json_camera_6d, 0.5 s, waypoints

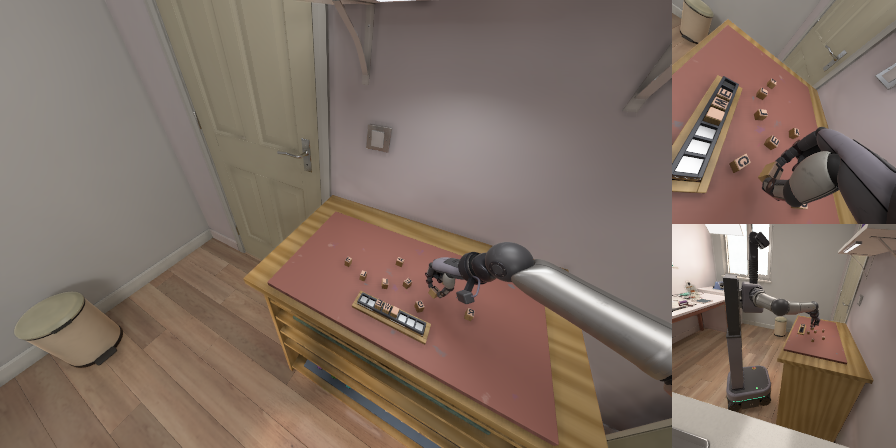R 247 161 584, -2 81 59, -46 -53 71, 9, tips 13 23 105, 13 53 105, 6 37 57, -8 35 51. Base. Head 0 40. Camera 1442, 0 -76 -64
{"arm": {"position": [0.247, 0.161, 0.584], "rotation": [-0.889, 0.259, -0.378, -0.458, -0.531, 0.713], "gripper": 0.009, "thumb": [0.013, 0.023, 0.105], "index": [0.013, 0.053, 0.105], "middle": [0.006, 0.037, 0.057], "ring": [-0.008, 0.035, 0.051]}, "base": [0.000, 0.000, 0.000], "head": [0.000, 0.699]}

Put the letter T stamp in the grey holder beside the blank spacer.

{"arm": {"position": [0.197, 0.179, 0.561], "rotation": [-0.973, -0.221, 0.064, 0.175, -0.529, 0.831], "gripper": 0.000, "thumb": [0.013, 0.026, 0.104], "index": [0.013, 0.050, 0.104], "middle": [0.006, 0.037, 0.059], "ring": [-0.008, 0.034, 0.053]}, "base": [0.000, 0.000, 0.000], "head": [0.001, 0.700]}
